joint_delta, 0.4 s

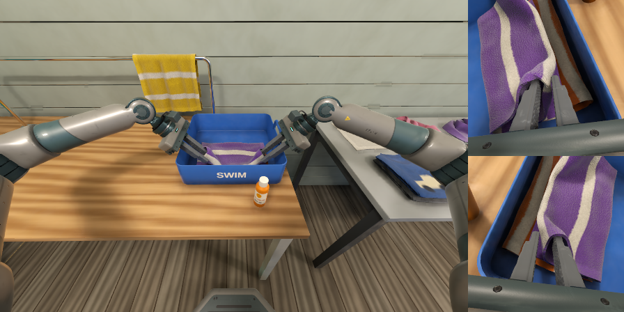R joints 80 49 -75 109 -77 65 -48, 592 -117 83, 6 61 -79, 96 18 21, 23. L joints 84 50 -80 110 104 -61 -46, 589 112 83, 8 -61 -79, -97 15 -21, 19. Torso joints 565. Base. Head 0 42. Camera 139 0 496, 74 0 -67, 0 -100 0

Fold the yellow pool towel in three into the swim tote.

R508510508502514512495500 L509512508504514487496500 B500500500
